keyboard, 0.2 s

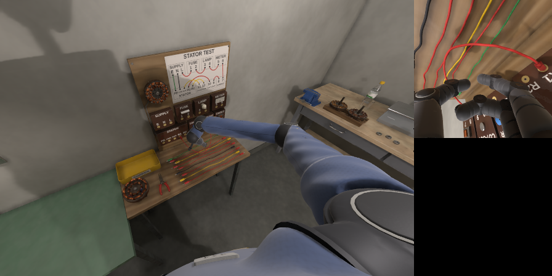R -75 817 773, 2 78 63, -86 -31 41, 1, tips 0 -37 170, 15 -2 168, -15 -25 119. Base. Head -20 45. Camera 931, 0 72 70, 100 0 0

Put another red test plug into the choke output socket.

> d43 f2 w17 i1 e7 x1
